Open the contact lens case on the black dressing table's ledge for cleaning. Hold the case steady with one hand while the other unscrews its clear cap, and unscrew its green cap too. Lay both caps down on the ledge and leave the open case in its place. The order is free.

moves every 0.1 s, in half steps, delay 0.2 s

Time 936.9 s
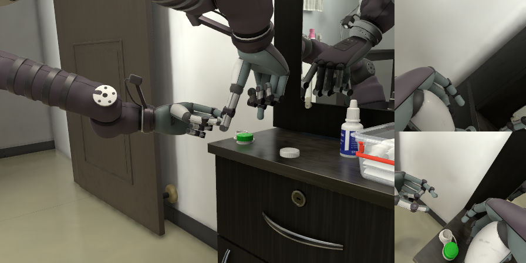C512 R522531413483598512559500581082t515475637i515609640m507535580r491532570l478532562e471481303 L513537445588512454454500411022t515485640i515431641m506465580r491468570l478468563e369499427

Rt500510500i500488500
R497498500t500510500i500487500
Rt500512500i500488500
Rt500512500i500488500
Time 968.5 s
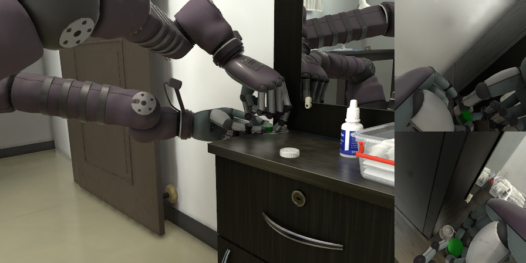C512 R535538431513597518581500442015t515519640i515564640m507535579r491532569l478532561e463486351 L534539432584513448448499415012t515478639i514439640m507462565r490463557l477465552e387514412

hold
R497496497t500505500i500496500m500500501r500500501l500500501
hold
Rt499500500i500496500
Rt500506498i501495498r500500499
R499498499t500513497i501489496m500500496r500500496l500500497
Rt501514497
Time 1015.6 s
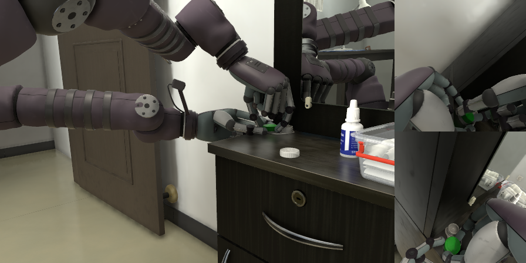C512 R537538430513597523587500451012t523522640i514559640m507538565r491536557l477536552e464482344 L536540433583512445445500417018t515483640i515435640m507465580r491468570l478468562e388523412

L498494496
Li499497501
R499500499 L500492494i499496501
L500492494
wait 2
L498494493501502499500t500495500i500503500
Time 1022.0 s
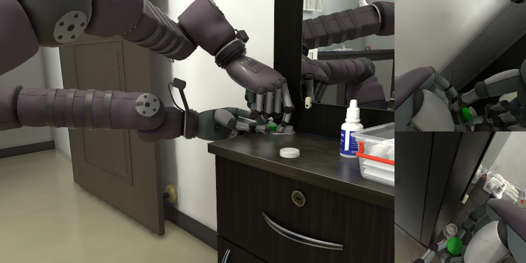C512 R537538431518597518570500428019t523517640i514564640m507538565r491536557l477536552e458488359 L536539432582512445444500417012t516478640i515439641m507462565r491463558l477464552e388523412

R498492509500532497500e461600591
R494494503501526499500i500500499e448614599
R493500493500518500500e450598582
R494506486
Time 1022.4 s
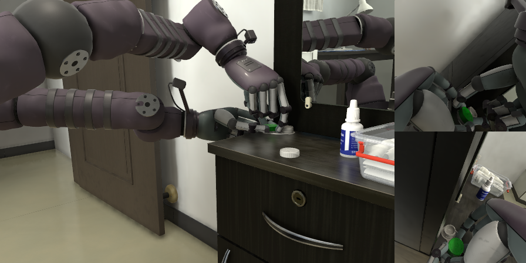C512 R537537432522596514554500416020t523517640i514565641m507538565r491536557l477536552e453501373 L536539432582512445444500417012t516478640i515439641m507462565r491463558l477464552e388523412

R494504489499506499500t501500499
Ri500499500
R496500496
hold
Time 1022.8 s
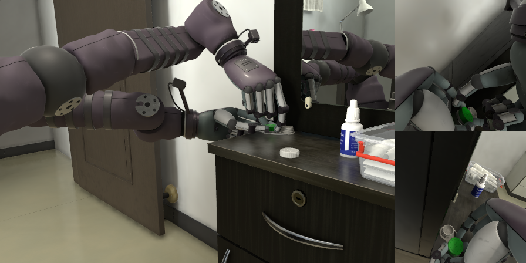C512 R537538431523596513549500413020t523516640i515564639m507538565r491536557l477536552e448509380 L536539432582512444444500417012t515478640i515439640m507462565r491463558l477464552e388523412

hold
Ri499501501
hold
Ri499502501 Lt501481495
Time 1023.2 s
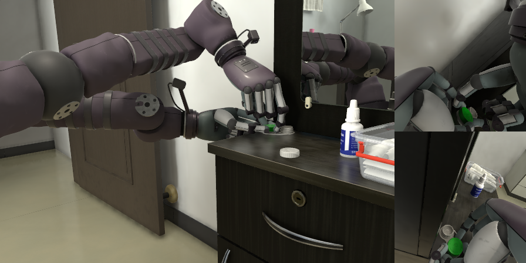C512 R537538431523596512548500412019t523516639i515563639m507538565r491536557l477536552e447510380 L536539432582512444444500417012t515478640i515440640m507462565r491463558l477464552e388523412

hold
hold
Rt500501501i499503501
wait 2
Ri499504501
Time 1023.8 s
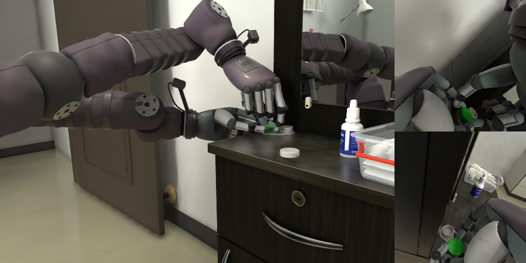C512 R537538431523596512548500412019t523516640i514563640m507538565r491536557l477536552e447510380 L536539432582512444444500417012t515478639i515440640m507462565r491463558l477464552e388523412

hold
hold
hold
Rt500501499
Ri499504501
hold
hold
hold
Rt501500500
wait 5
Ri499504501
hold
hold
hold
Lt503482496
hold
Rt500500501
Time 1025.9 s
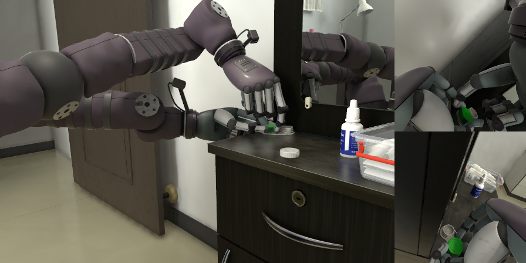C512 R537538431523596512548500413019t523517639i514564640m507538565r491536557l477536552e447510380 L536539432582512444444500417012t515478639i515440640m507462565r491463558l477464552e388523412

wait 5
Rt501500499
hold
hold
hold
hold
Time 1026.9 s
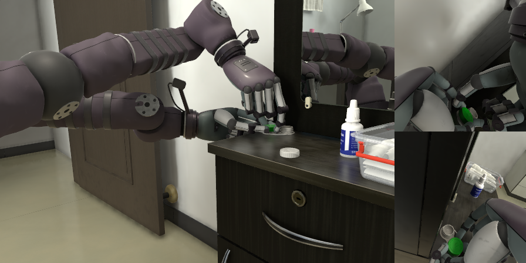C512 R537538431523596512548500413019t523517640i514564640m507538565r491536557l477536552e447510380 L536539432582512444444500417012t515478639i515440640m507462565r491463558l477464552e388523412

hold
hold
hold
hold
Rt500501500
hold
Ri499503501
hold
Rt501501500
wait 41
Rt500500499
hold
hold
Ri499504502
hold
hold
Rt501501501
hold
Ri499503501
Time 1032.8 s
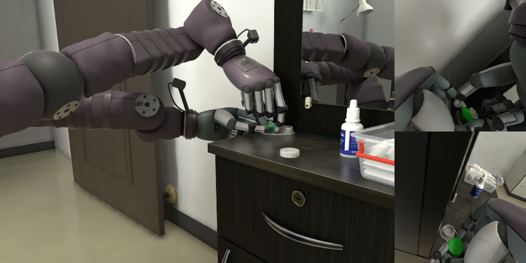C512 R537538431524596512548499413019t523517639i514564641m507538565r491536557l477536552e447510380 L536539432582512444444500417012t515478639i515440640m507462565r491463558l477464552e388523412

hold
Ri500503500
hold
Ri499504500
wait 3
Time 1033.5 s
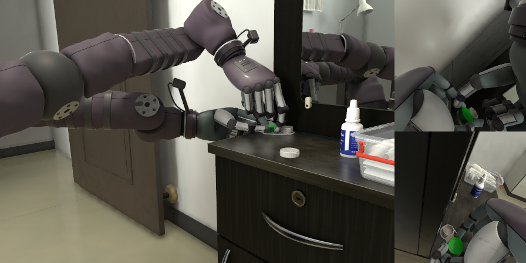C512 R537538431523596512548500413019t523517640i514565640m507538565r491536557l477536552e447510380 L536539432582512444444500417012t515478639i515440640m507462565r491463558l477464552e388523412

Ri499503501
hold
R499498499
R499494499500498500500e527470473
R499488499501496501500e536456460
R500482497501492501500t500500499e537452453
R497478497501490501500t496492500i499511501m500498505r500498505l500498504e535452453
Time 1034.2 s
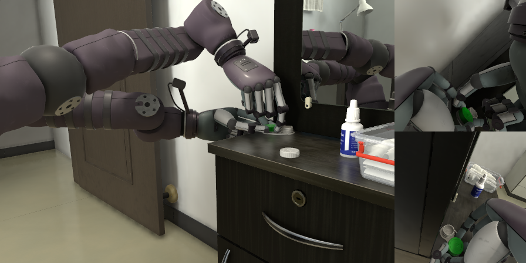C512 R537538431523596512549499413019t523518640i514565640m507538565r491536557l477536552e449508379 L536539432582512444444500417012t516478639i515440640m507462565r491463558l477464552e388523412

R497476497500488500500t493491500i500508500m500499507r500498506l500498505
R494476497500488500500t493493501i501505500m500499507r500498506l500498505
R494480497500490500500t496498500i502500500m500500508r500499507l500499505
R496484496i501499500m500499507r500499506l500498505
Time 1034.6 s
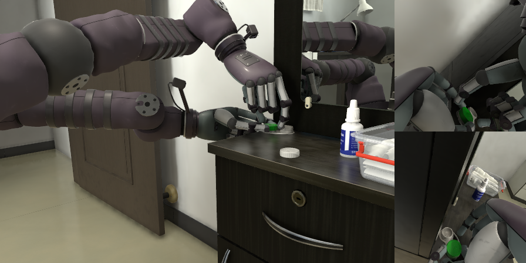C512 R537535431522597514553500415031t518510640i513574641m507537571r491534562l477534556e454500371 L536539432582512445444500417012t516478639i515440640m507462565r491463558l477464552e388523412

R497490497500496500500t500501500m500499506r500499505l501498504
Rt499501500m500499503r500499503l501499503
Lt500481495
Rl500500501
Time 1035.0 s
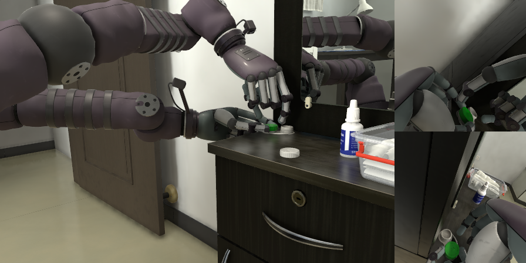C512 R537533431521597514557500418030t516510640i515574641m507535579r491533569l478532562e456497367 L536539432582512445444500417012t516478639i515440640m507462565r491463558l477464552e388523412

hold
hold
hold
hold
